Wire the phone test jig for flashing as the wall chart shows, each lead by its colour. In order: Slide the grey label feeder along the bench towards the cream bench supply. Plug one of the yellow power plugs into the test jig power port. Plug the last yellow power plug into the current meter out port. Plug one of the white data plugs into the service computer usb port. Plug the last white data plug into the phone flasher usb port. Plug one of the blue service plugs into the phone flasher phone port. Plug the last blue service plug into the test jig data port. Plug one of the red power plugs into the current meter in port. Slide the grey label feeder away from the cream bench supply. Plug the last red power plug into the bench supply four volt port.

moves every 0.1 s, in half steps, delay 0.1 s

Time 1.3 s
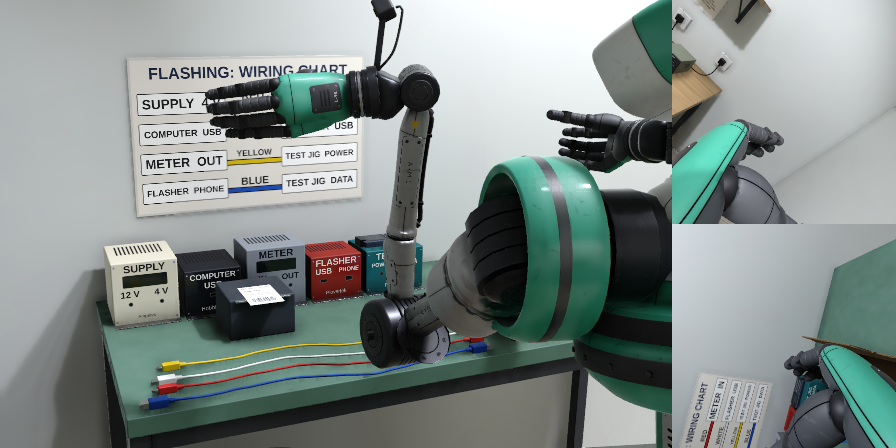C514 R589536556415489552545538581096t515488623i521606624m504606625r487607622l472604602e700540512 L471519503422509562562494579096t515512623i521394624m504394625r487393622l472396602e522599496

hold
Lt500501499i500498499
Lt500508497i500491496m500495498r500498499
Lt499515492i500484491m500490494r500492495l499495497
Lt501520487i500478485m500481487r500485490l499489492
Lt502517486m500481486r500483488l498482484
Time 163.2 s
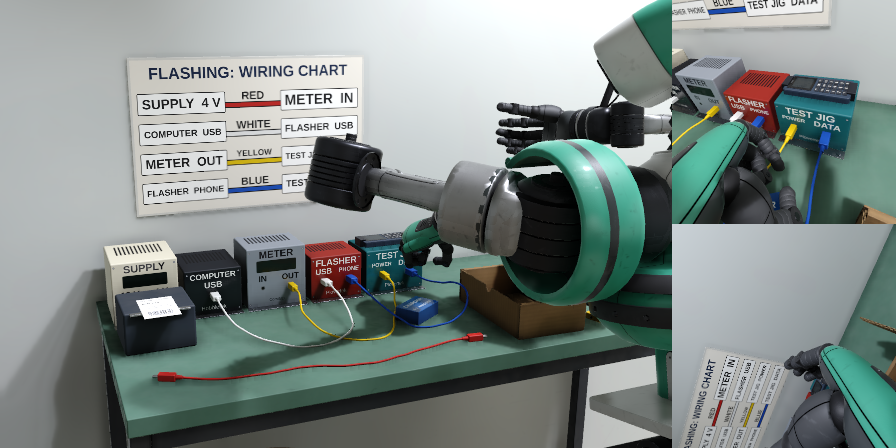C514 R573536588405489528522538590096t515488623i521606624m504606625r487607622l472604602e691540574 L545609600521589541587502451008t518470607i518436608m506457574r490460566l478461560e502547510

L522524424499548498500
L523528418499548498500
L523532414499548498500
L521530412499546498500
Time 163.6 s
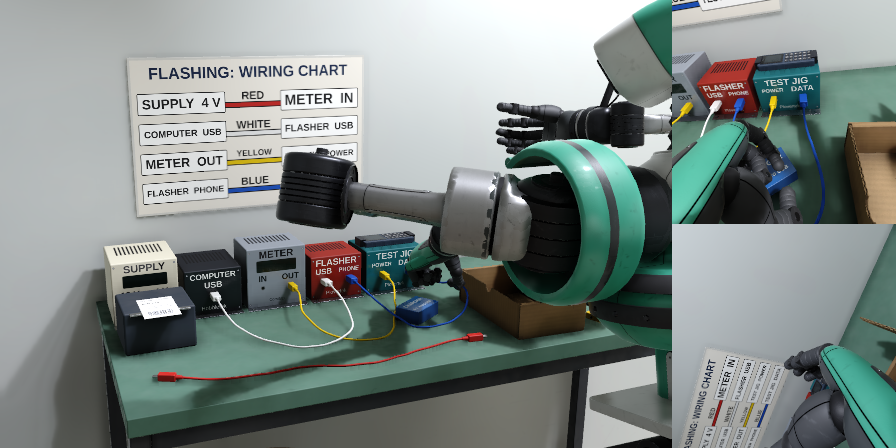C514 R573536588405489528522538590096t515488623i521606624m504606625r487607622l472604602e691540574 L551614583535589530564501423008t518470607i518436608m506457574r490460566l478461560e493549493

L518526414499542498500
L517524423499538498500
L513518442497528500500
L508510463497518500500
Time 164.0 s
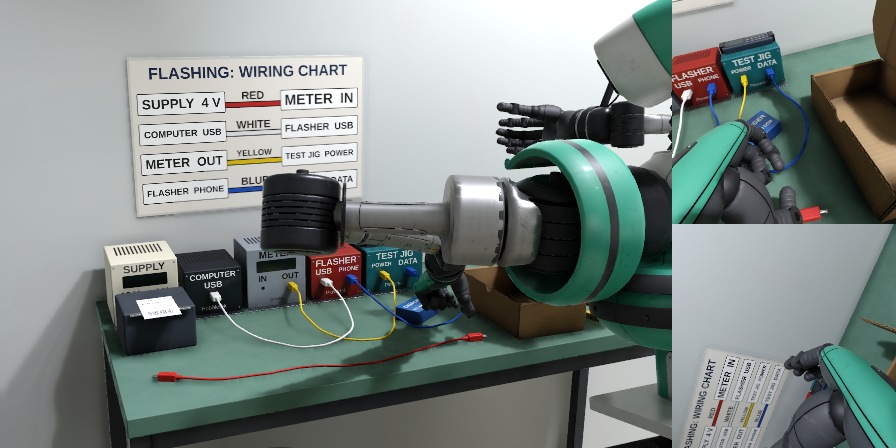C514 R573536588405489528522538590096t515488623i521606624m504606625r487607622l472604602e691540574 L556620565543588518538501407008t518470607i518436608m506457574r490460566l478461560e489553475

L503504483
hold
L500500500
hold
L502504499500502500500t500501500i500499500
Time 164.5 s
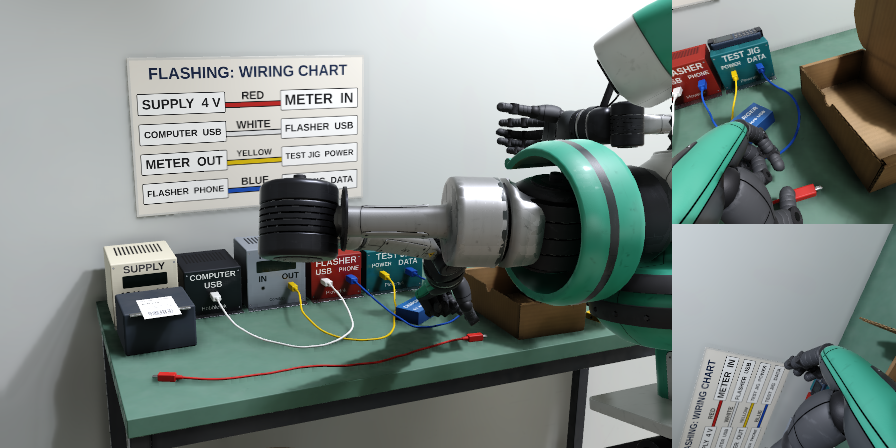C514 R573536588405489528522538590096t515488623i521606624m504606625r487607622l472604602e691540574 L556621561544588515533500406008t518470607i518436608m506457574r490460566l478461560e488554470

L509520499500508500500
L516538499502512499500
L513544498502508499500
L506540498
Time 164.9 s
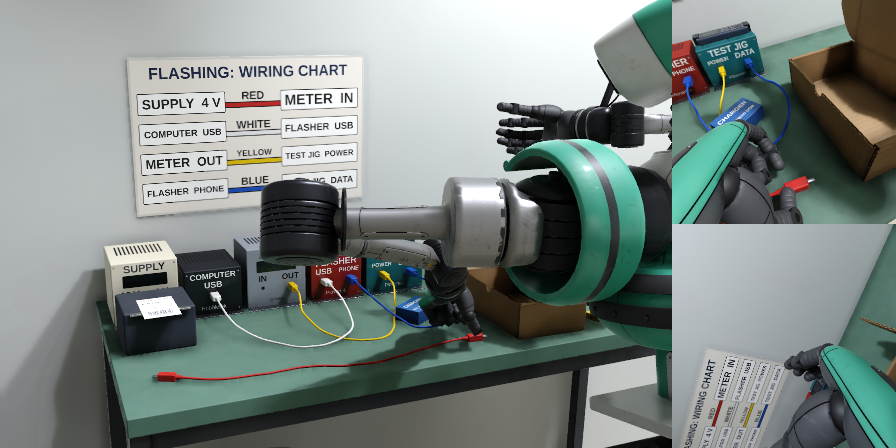C514 R573536588405489528522538590096t515488623i521606624m504606625r487607622l472604602e691540574 L559626561545588513527500404010t518471607i518435608m506457574r490460566l478461560e488555472

L502528499
L500518500
L500508500
hold
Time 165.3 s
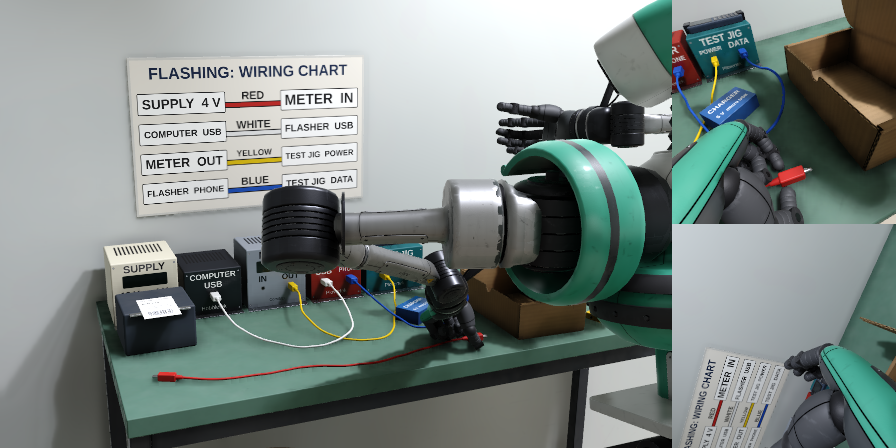C514 R573536588405489528522538590096t515488623i521606624m504606625r487607622l472604602e691540574 L559631561546588513527500404010t518471606i518435608m506457574r490460566l478461560e489558474

hold
Lt499498500i500503500
Lt499495500i500505500
L500502500
Li500505501
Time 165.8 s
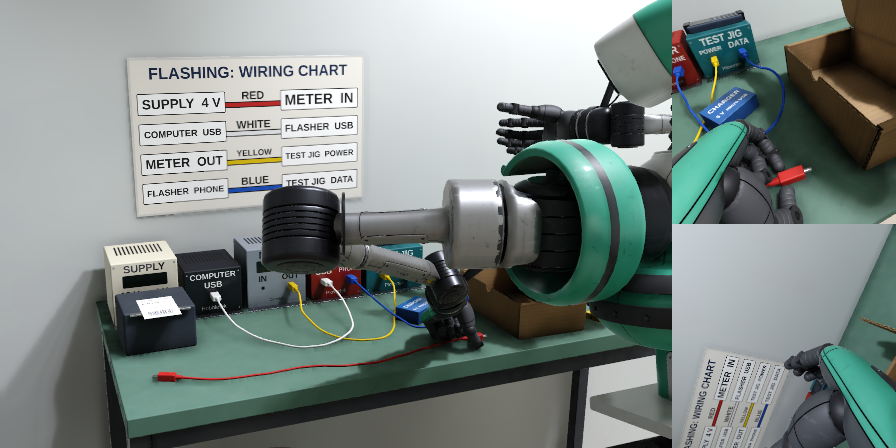C514 R573536588405489528522538590096t515488623i521606624m504606625r487607622l472604602e691540574 L559631561545588513527500404005t518468606i518438607m506457574r490460566l478461560e489558474

L500500500i500504501
Li501505500
Lt500499499i501504498l501500499
Lt502489493i503512492m500500498r500500498l501500498
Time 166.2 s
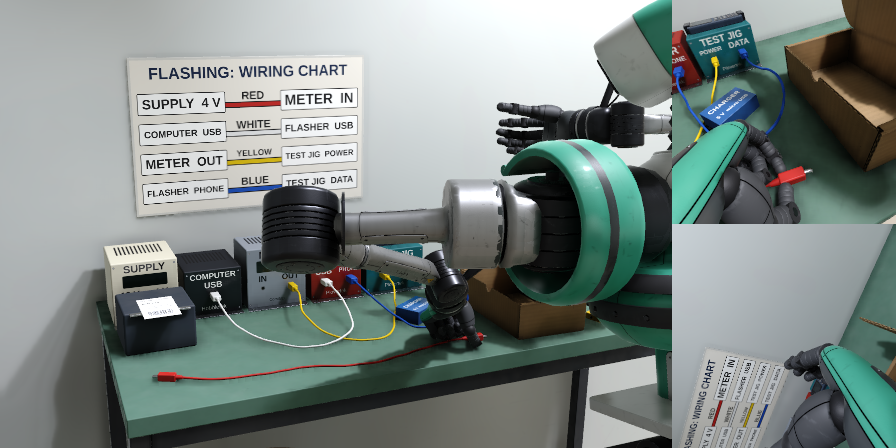C514 R573536588405489528522538590096t515488623i521606624m504606625r487607622l472604602e691540574 L559631561545588513527500404002t518466606i518442608m506457574r490460566l478461560e489558474

Lt503480487i504519486m500500497r500500497l501500497
Lt502483490i502516488m500500497
L500500500t501485493i499514492m500500497r500500497l501500497
Lt502489495i501512494m500500497r500500497
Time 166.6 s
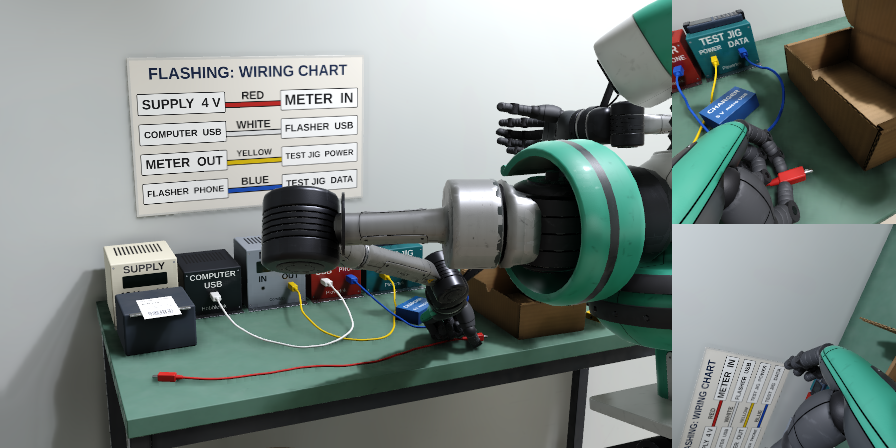C514 R573536588405489528522538590096t515488623i521606624m504606625r487607622l472604602e691540574 L559631561545588513527500404001t518465605i519443608m506457571r490460563l479461557e489558474

Lt502488494i502513493m500500497l500500498
Lt502485492i502515491m500500497r500500497l500500498
L502502499t502483490i501517488m500500497l500500498
Lt503480488i502519486m500500497r500499497l500499498
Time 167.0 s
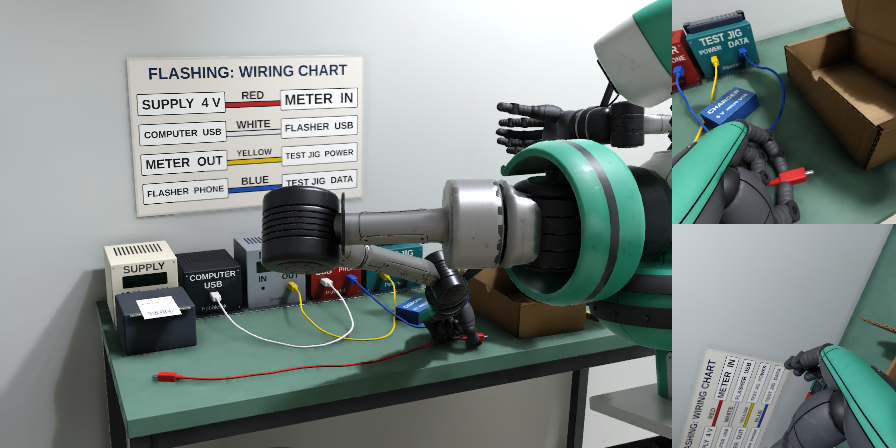C514 R573536588405489528522538590096t515488623i521606624m504606625r487607622l472604602e691540574 L559631561546588513527500404000t517465606i520443608m506457567r491460560l479461554e489558474

Lt504478486i504521484m500500497l500499498
Lt505476484i505523482m500499498
Lm500499498r499499499l500499499
L500498500m500499499r499499499l500499499
L500488500m500499499
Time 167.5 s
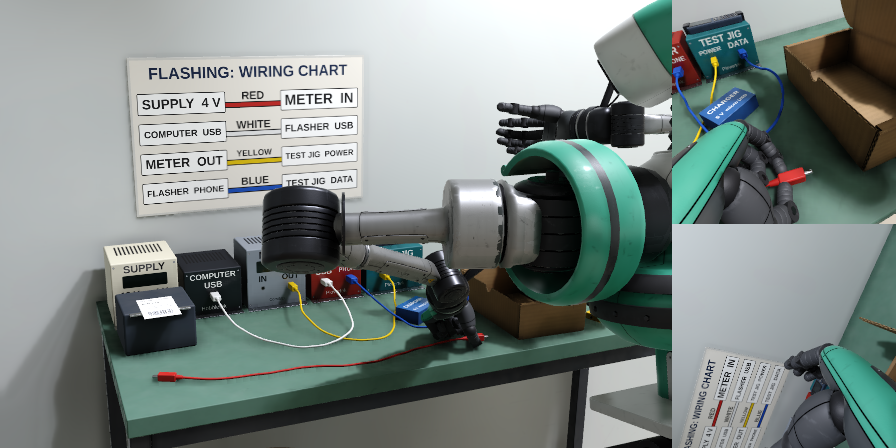C514 R573536588405489528522538590096t515488623i521606624m504606625r487607622l472604602e691540574 L559631561545588513527500404001t517465606i519443608m506456564r490459557l479459552e489558474

L496478501t505478485i505521483r500499499l500499499
L487464506500496500500t504481489i504518487m500499499r500499499l500499499
L476454514500488500500t503486492i503514490m500499498r500499498l500499498
L461464525500476500500t501489494i502511493r500499499
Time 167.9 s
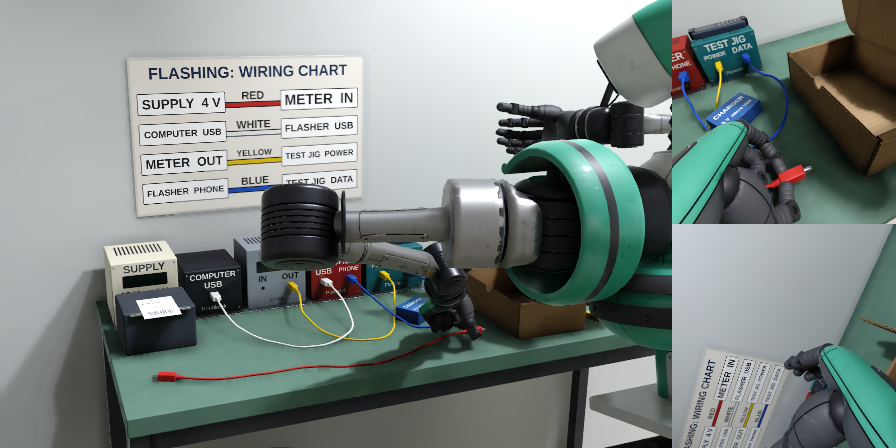C514 R573536588405489528522538590096t515488623i521606624m504606625r487607622l472604602e691540574 L558627562545588514528500404001t519465606i518443608m506455562r490458556l478458551e488556472

L445480533500464500500m500501500l501500500
L436490535500458500500m500501501l500500501
L434492534501458502500
L431492531501458502500t501486492i503513491
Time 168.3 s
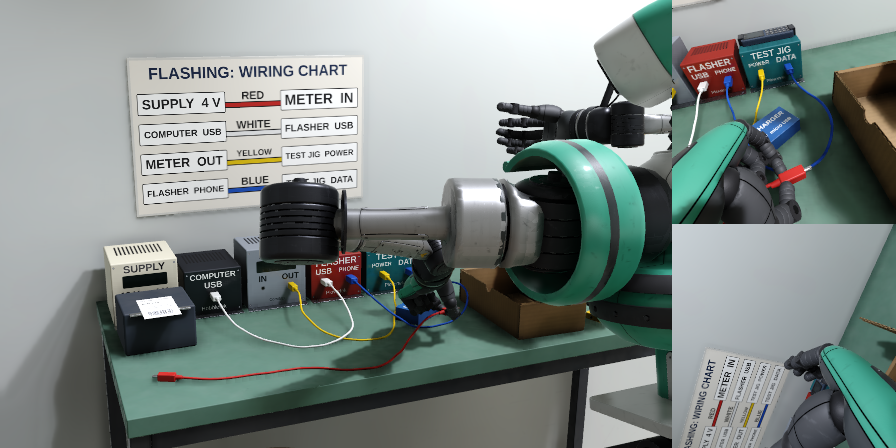C514 R573536588405489528522538590096t515488623i521606624m504606625r487607622l472604602e691540574 L547621569541588524550500414001t519466606i518443608m506455562r490457555l478458550e488555471

L432492528501458502500t501484491i503515490e500496510
L433492522501460502500t502481489i504517488e501492512
L432490518501460502500t502479487i504519486
L431492514500458500500
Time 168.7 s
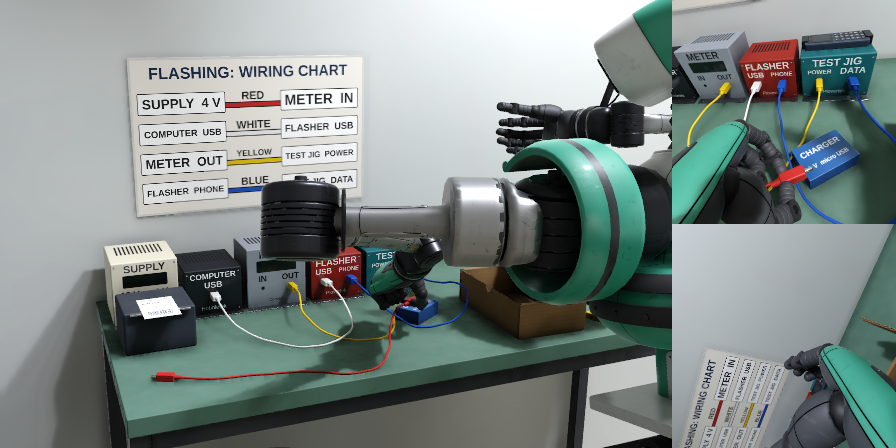C514 R573536588405489528522538590096t515488623i521606624m504606625r487607622l472604602e691540574 L531620575531588536575501433001t519465606i519443608m506455562r490457555l478458550e489554474

L434492510500458500500t501484491i503516490
L434492507501458502500t500488493i502512492
L436492503501458502500t501486492i503514491
L440492498501458502500t501488494i501512492
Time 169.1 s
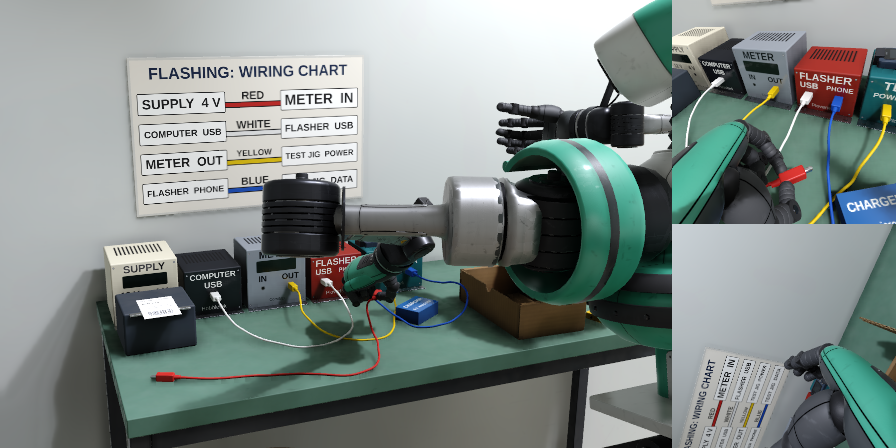C514 R573536588405489528522538590096t515488623i521606624m504606625r487607622l472604602e691540574 L516618578518588544592501460001t519465606i520443608m506455562r490457555l478458550e489554476

L441492495500458503500t502485492i501515490
L443492491498458501500t502482490i503517488e501492516
L446492489500460500500t502480488i504519486
L446492486501460502500t503478486i505520485
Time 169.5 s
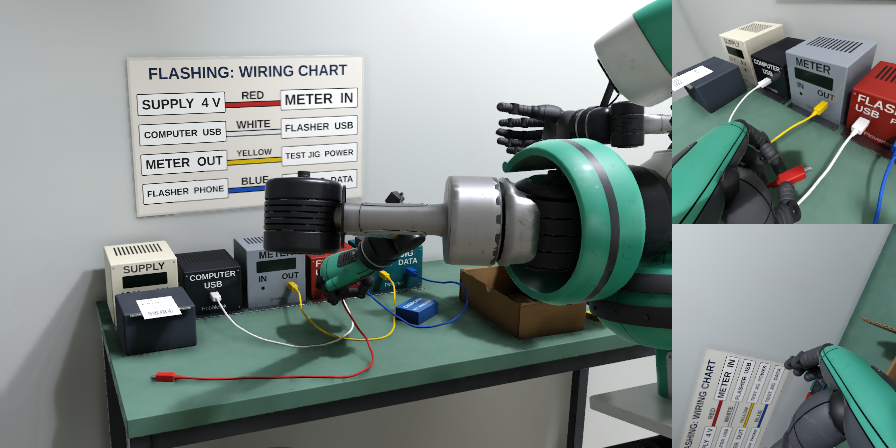C514 R573536588405489528522538590096t515488623i521606624m504606625r487607622l472604602e691540574 L502617577503588547600502491001t519465606i518443608m506455562r490457555l478458550e489554478

L449492482500458503500
L455492480498458501500t502483490i504517489
L459492483498460501500t501485492i503514491
L453498496498464501500t501486492
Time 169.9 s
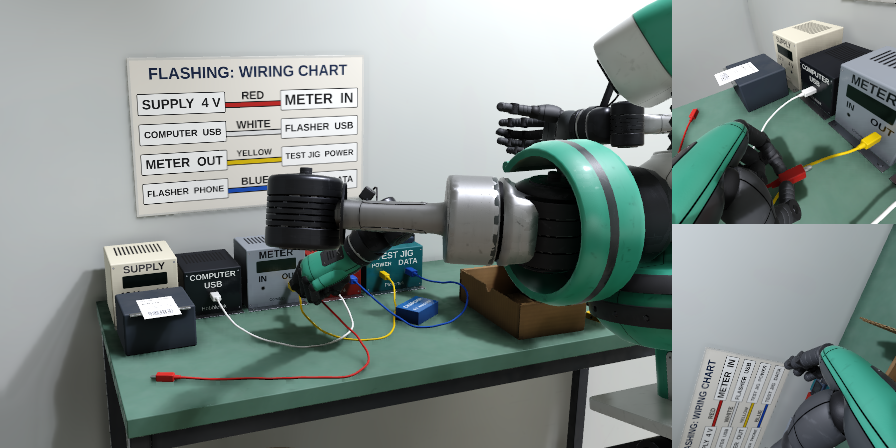C514 R573536588405489528522538590096t515488623i521606624m504606625r487607622l472604602e691540574 L490615573488588546598502522001t519465606i518443608m506455562r490457555l478458550e489554481

L445504516500472500500t500489494i502511493
L439510545500484500500
L439518567t501488493i503512492
L448526575t501485491i503514490e523506564
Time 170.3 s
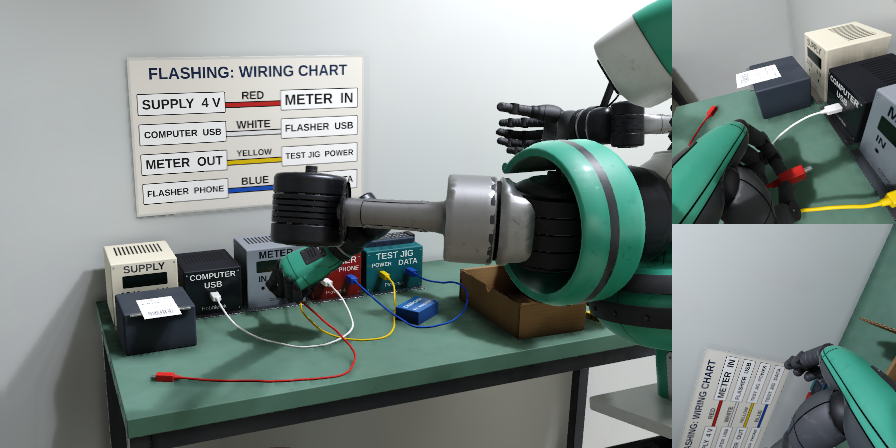C514 R573536588405489528522538590096t515488623i521606624m504606625r487607622l472604602e691540574 L478616577478588542591503542001t519465606i518443608m506455562r490457555l478458550e491554488

L460528572501500502500t502483490i504516489
L476522553t502480488i505518487
L488514532t502478486i505520485
L495504513t502476484i505522483
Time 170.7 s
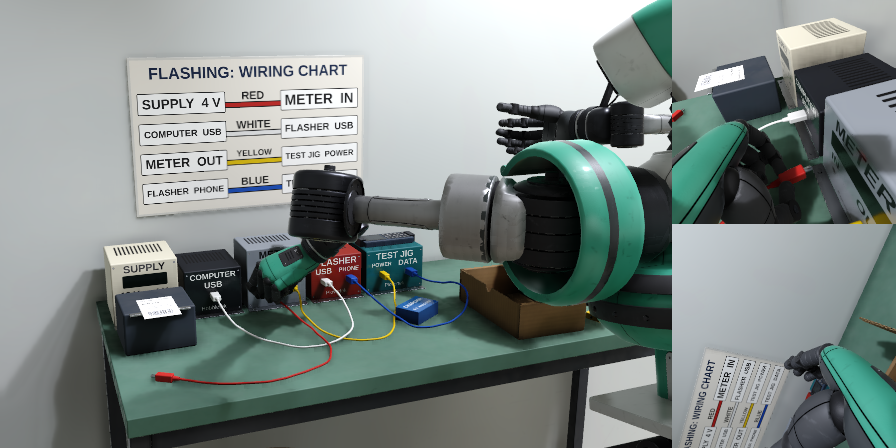C514 R573536588405489528523538590096t515488623i521606624m504606625r487607622l472604602e691540574 L469622591478588541590503543001t519465606i518443608m506455562r490457555l478458550e496557501

Lt502478485i505521484
L500500500t501482488i504518487
Lt501486492i503514491m500499499r499499499l500500499
L500500500500502500500t500489494i502511493
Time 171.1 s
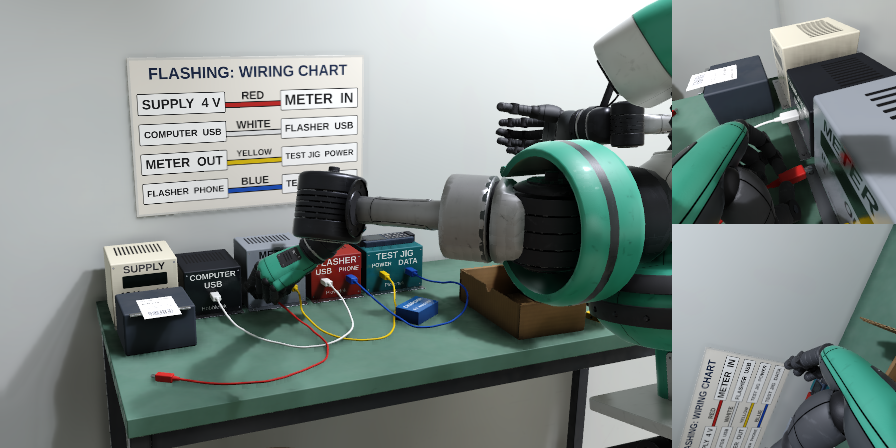C514 R573536588405489528522538590096t515488623i521606624m504606625r487607622l472604602e691540574 L468623593478588542591503542001t519465606i519443608m506455562r490457555l478458550e497557503

L499502506500512503500l501500500
L498506514500520503500m500500501r500500501
L498504514500516500500
L497500509500506500500
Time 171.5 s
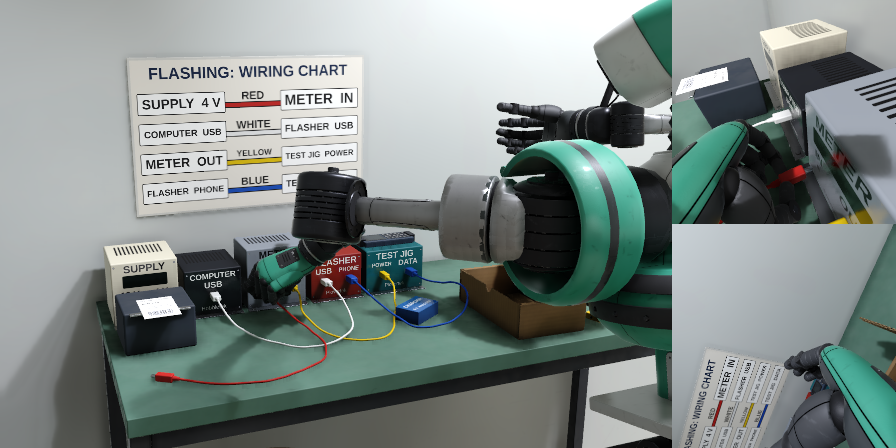C514 R573536588405489528522538590096t515488623i521606624m504606625r487607622l472604602e691540574 L468623595480588543594504535002t519466606i518443608m506454561r489456555l478457550e497557502

L497498509
L499496508
L500496507t501487493i503513492
Lt501485492i503515490
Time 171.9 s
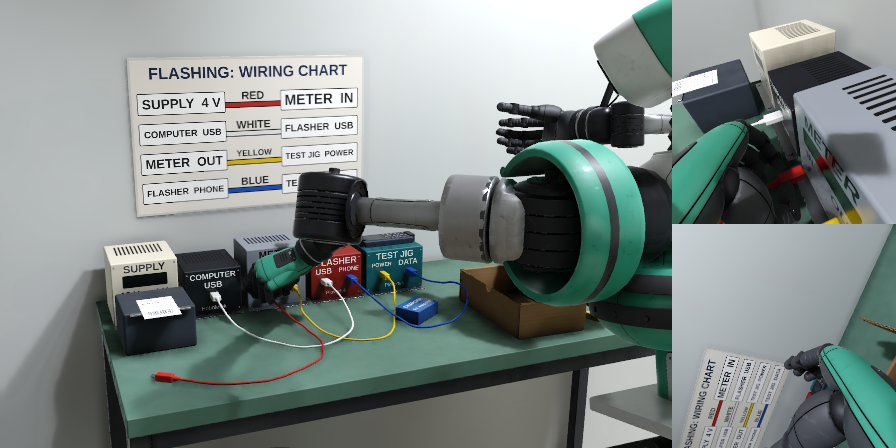C514 R573536588405489528522538590096t515488623i521606624m504606625r487607622l472604602e691540574 L467623597481588543594504533002t518466606i518443608m506454562r490456556l478457550e497558503

Lt502483490i504517488
Lt502480488i504519486
Lt503478486i505521484
L502498506500496500500t503476484i505523482
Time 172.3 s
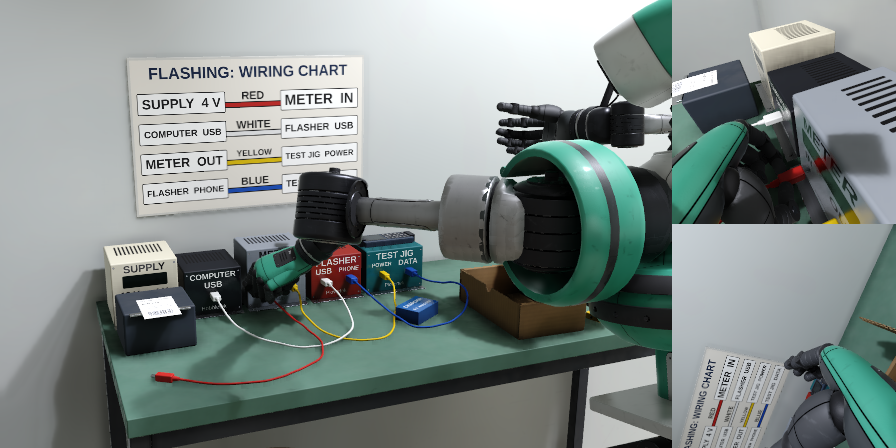C514 R573536588405489528522538590096t515488623i521606624m504606625r487607622l472604602e691540574 L467623597481588543594504533002t518465606i519443608m506454562r490456556l478457550e497558503

L502496513500490500500
L501496519502486499500m500501500
L499494523502486499500
L497494524
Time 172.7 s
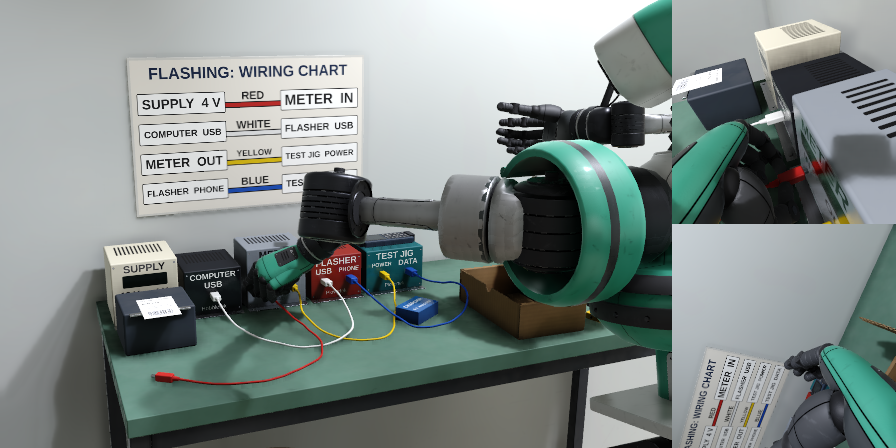C514 R573536587405489528522538590096t515488623i521606624m504606625r487607622l472604602e691540574 L467623597479588542592504539001t517465606i519443608m506454562r490456556l478457550e499558506

L499496520500496500500
hold
hold
hold
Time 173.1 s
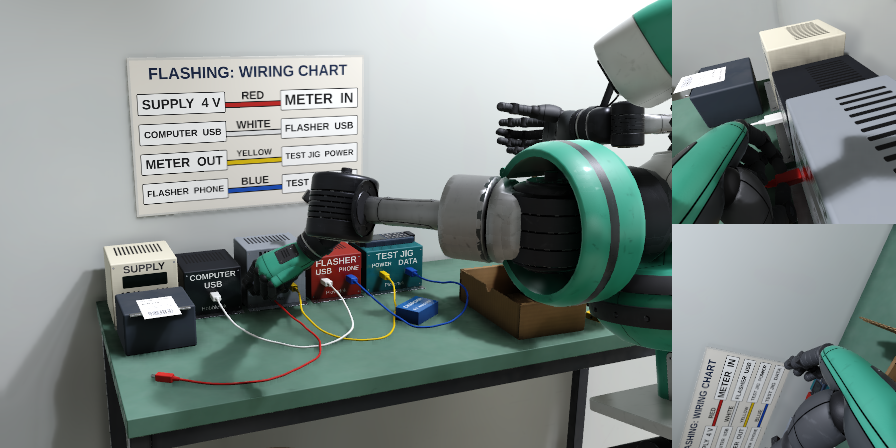C514 R573536588405489528522538590096t515488623i521606624m504606625r487607622l472604602e691540574 L466623599477588541590504544001t515465606i519442609m506455562r490456556l478457550e501559510

L503496505t504486492i503515490
L502496503t500499499i500502499
L504498502t500501500i500499500
Lt500502500i500498500
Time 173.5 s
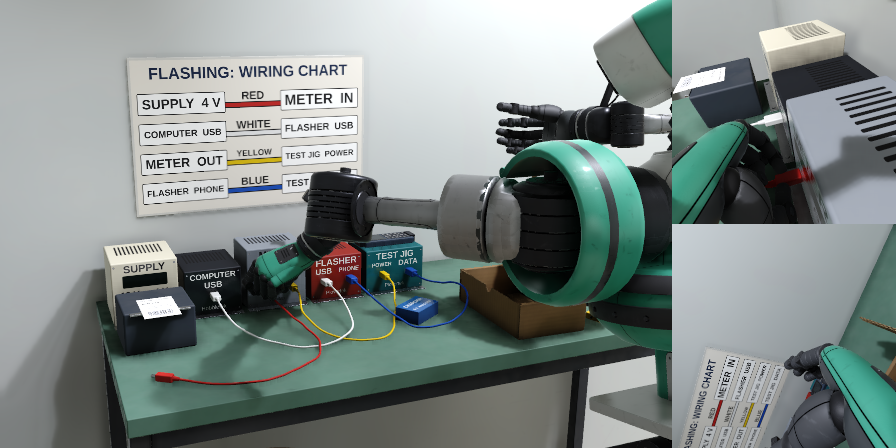C514 R573536588405489528522538590096t515488623i521606624m504606625r487607622l472604602e691540574 L466623599477588541590504543001t515465606i518442609m506455562r490456556l478457550e501558509

L501498502t500503501i500498500
L501496502t500503500i500498499
L502488499i500498499
L501478494
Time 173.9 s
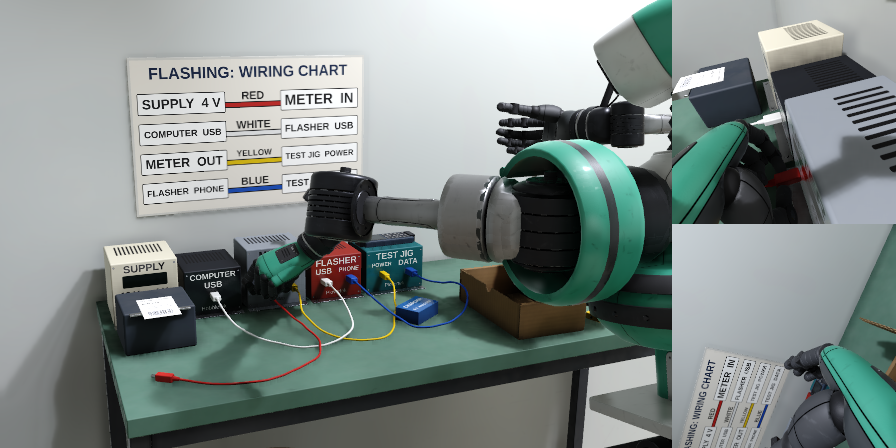C514 R573536588405489528522538590096t515488623i521606624m504606625r487607622l472604602e691540574 L466623600477588541590504543005t515468606i518439609m506455562r490456556l478457550e501558509

L494464485
L482456474498502497500t502500500i500499500m500501505r500502504l500500503
L456462462494502495500m500501506r500501503l500501504
L432474452491502494500t502500500i500500499m500500506r500502506l501503506
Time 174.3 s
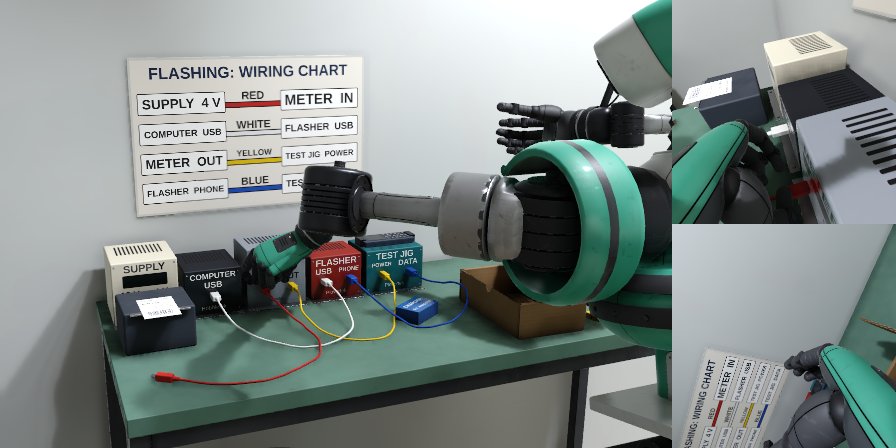C514 R573536588405489528522538590096t515488623i521606624m504606625r487607622l472604602e691540574 L465616596478589541590503542007t515468606i518438608m506456563r490457556l478458551e498555505

L423480449491502494500m500500506r500501503l500502503
L422480447491504494500m500500506l501503504
L422480447490504492500r500502503l501501503
L423478446488502494500
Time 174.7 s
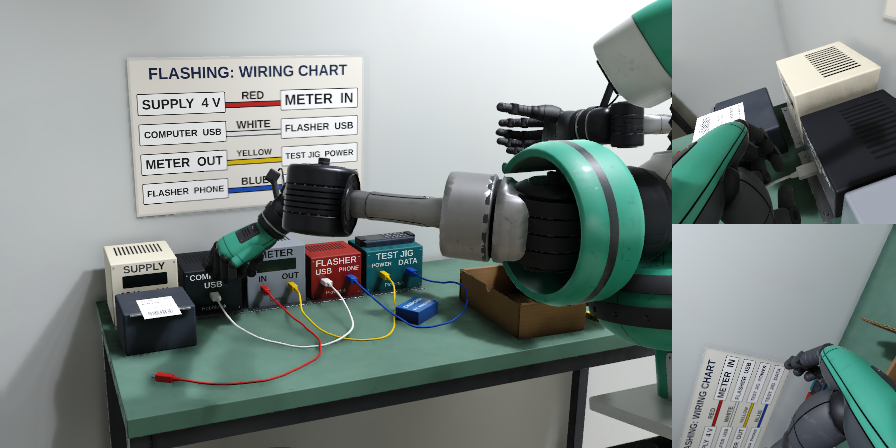C514 R573536588405489528522538590096t515488623i521606624m504606625r487607622l472604602e691540574 L449611585483592535592502540006t517468606i518437608m506456572r490459561l478460556e494553496

L423478446489502495500m500500501r500501503
L423478446491502494500t501500500l500500501
L428480450491502494500
L436480454492502496500r500499501
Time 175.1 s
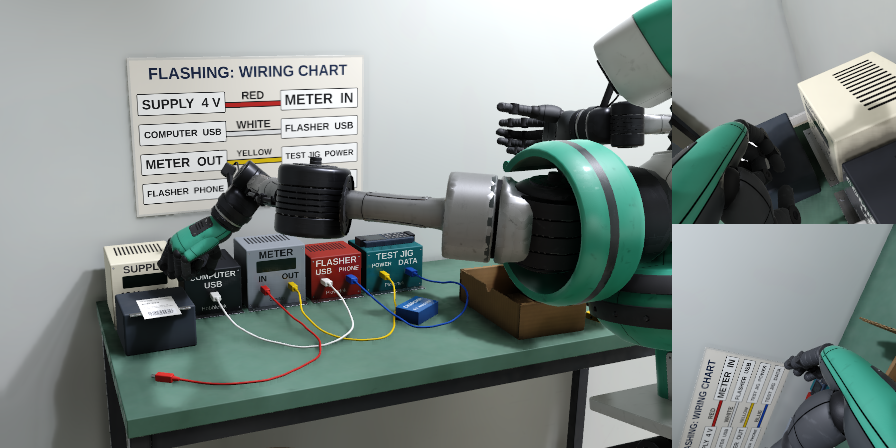C514 R573536588405489528522538590096t515488623i521606624m504606625r487607622l472604602e691540574 L432606573488595528592500538006t517468606i518437608m506456574r490461565l479461559e492552490

L454484466495502496500
L472490478497500500500
L488496489498500501500
hold
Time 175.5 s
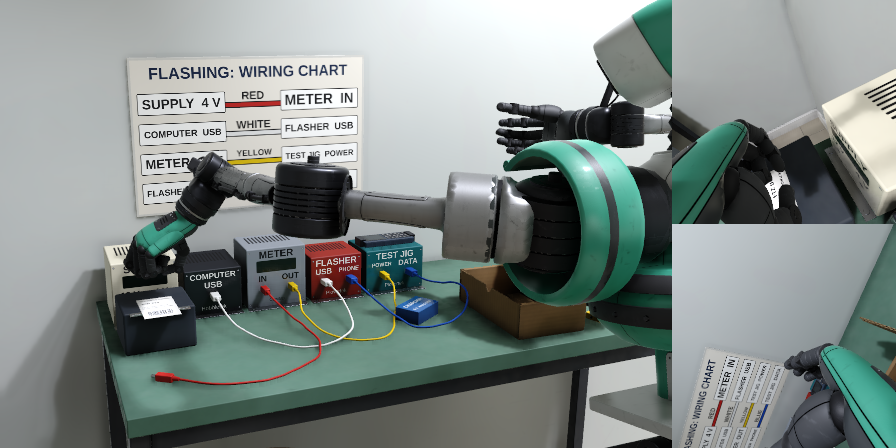C514 R573536588405489528522538590096t515488623i521606624m504606625r487607622l472604602e691540574 L422603566491597524593499537006t518468606i518437608m506456574r490460566l479461559e491551488

hold
hold
Lt500505506i499492505m500499505r500500501
Lt500525516i498472510m498489523r499499515l501501505
Lt498551512i499451506m497455540r497476542l499493530
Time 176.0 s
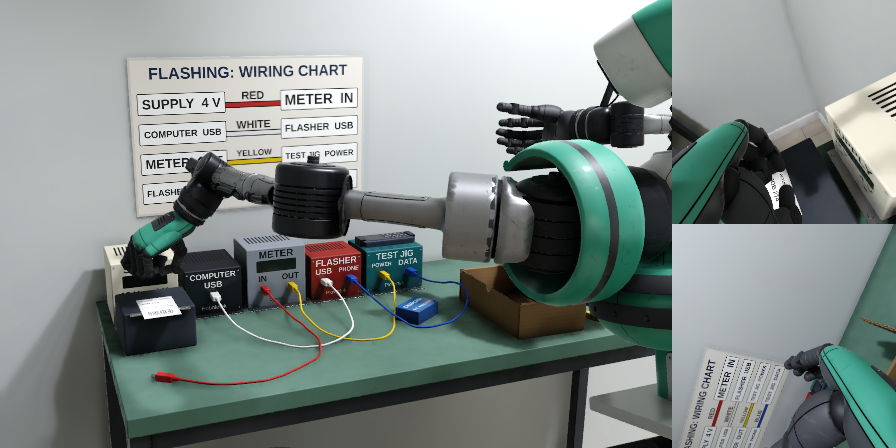C514 R573536588405489528522538590096t515488623i521606624m504606625r487607622l472604602e691540574 L422603565491597523593500537008t518469607i518436609m506456575r490460566l479461559e491551488

Lt497556498i504445495m497423530r494435545l494459545
Lt497543486i505464491m499425509r498412521l488422525
L500498500t496521486i504480491m501453493l490425498
Lt500508493
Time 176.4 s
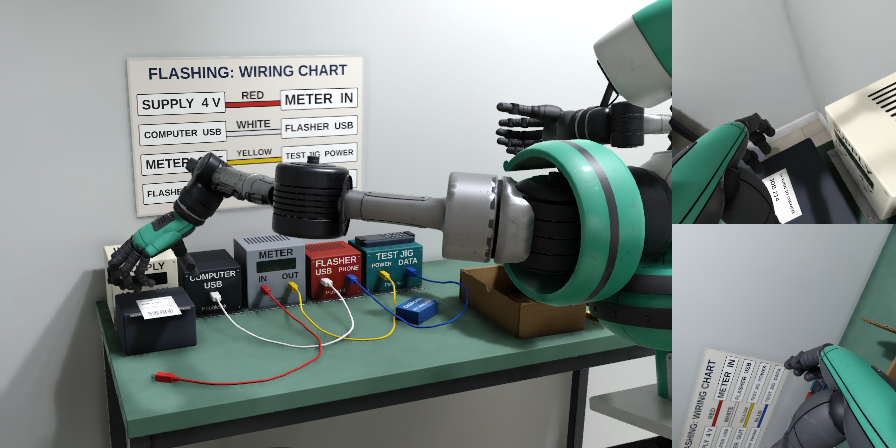C514 R573536588405489528522538590096t515488623i521606624m504606625r487607622l472604602e691540574 L422603565491597523593500537096t515528615i520377611m503387615r485402616l472424606e491551488

Lt501503497r501491495l502486488
Lt502499501i500502502m501502502r501500501l502495495
L499500498500498500500t500495503i500503502m500502501l502497497
L498502494t500498501m500502502
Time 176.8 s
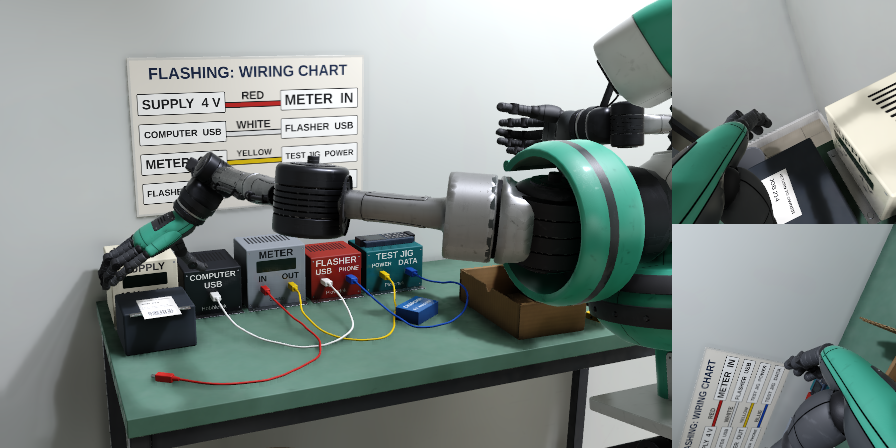C514 R573536588405489528522538590096t515488623i521606624m504606625r487607622l472604602e691540574 L422603565491597523593500537096t515536607i521371607m504370609r487370605l470379588e491551488

L498502494497498500500t500494504i500503502m500502501
L498500494t500501499i500500501m500501501
Lt500501499
hold
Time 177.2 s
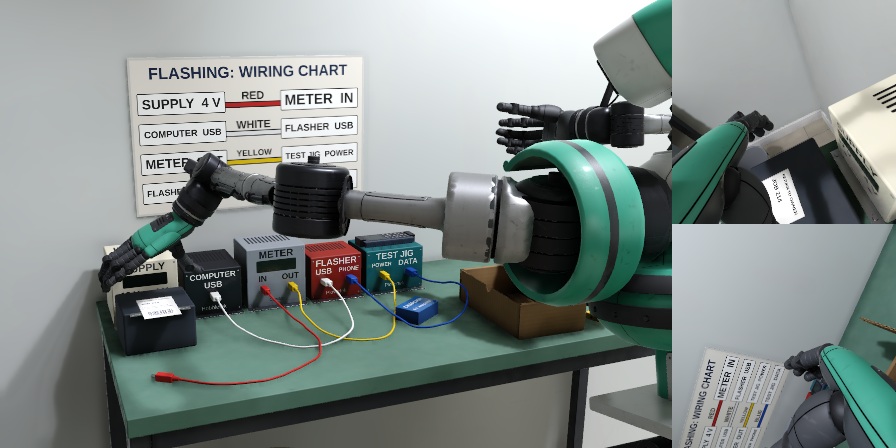C514 R573536588405489528522538590096t515488623i521606624m504606625r487607622l472604602e691540574 L421604564491597522592500538096t515531611i521374610m504373611r488372607l470377586e491551489

hold
L500518500t500498503i500506504m500505504r500506505l501505505
L500536500e503504500
L500544500t500497503i500505504m500505504l501504504
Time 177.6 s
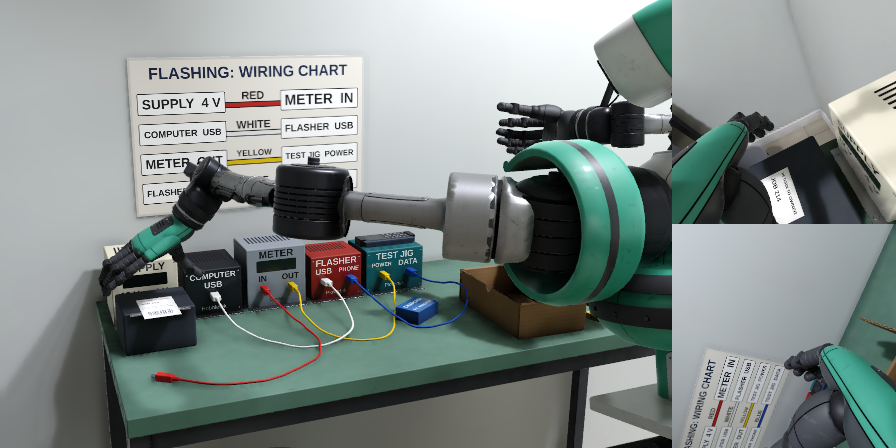C514 R573536588405489528522538590096t515488623i521606624m504606625r487607622l472604602e691540574 L421607564491597522592500538096t515532610i521376612m504375613r488375610l471380589e491552489

L500540500t500497502
L502534499t500497502
L502522499t500499501i500502501
L502512499t500493504i500506503m500504502
